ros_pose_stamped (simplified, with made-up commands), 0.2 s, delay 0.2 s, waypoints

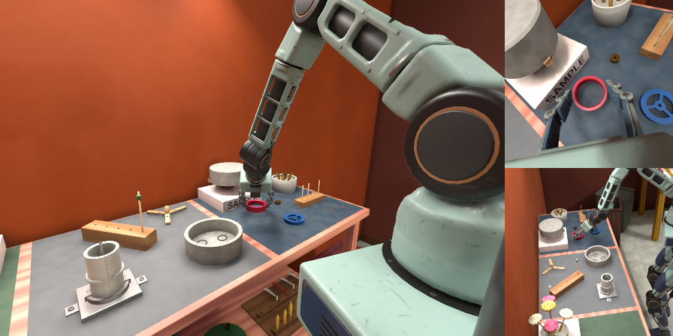R 646 8 45, 60 -24 -76, -38 -93 0, 74. Base. Camera -116 304 389, 91 -33 -26, -34 -94 1
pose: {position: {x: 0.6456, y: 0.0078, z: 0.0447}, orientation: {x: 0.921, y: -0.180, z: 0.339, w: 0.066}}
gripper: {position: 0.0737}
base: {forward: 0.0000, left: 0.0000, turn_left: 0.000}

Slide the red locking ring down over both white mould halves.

pose: {position: {x: 0.6065, y: 0.0754, z: 0.0947}, orientation: {x: 0.931, y: -0.121, z: 0.341, w: 0.048}}
gripper: {position: 0.0644}
base: {forward: -0.0001, left: 0.0001, turn_left: 0.000}
